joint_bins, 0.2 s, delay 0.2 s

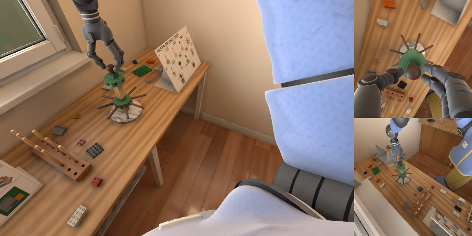R joints 134 5 -141 91 -45 43 -66, 825 -12 311, -2 -1 -100, -52 -86 2, 42, tips 0 -33 177, 15 32 178, -15 32 178. Torso joints 586. Base. Camera 128 -34 688, 59 -26 -76, -40 -91 0

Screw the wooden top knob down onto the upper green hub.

130 125 122 129 137 130 60 70 128 128 128 128 128 128 128 128 128 130 128 128 128
